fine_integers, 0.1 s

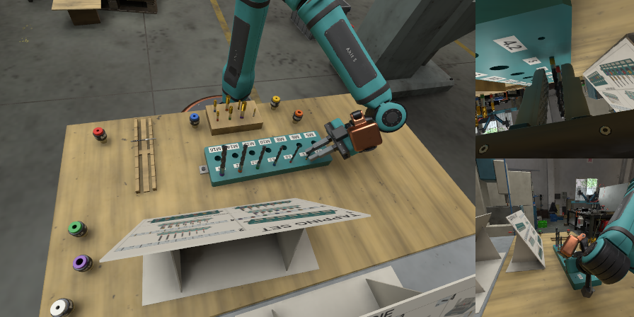R 509 8 55, -14 -80 -59, 98 -18 0, 16. Camera 751 -438 627, -46 33 -83, 45 89 11
50854,762,5509,18203,15233,-9304,1560

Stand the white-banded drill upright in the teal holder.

51101,1705,6308,18216,15251,-9286,1560
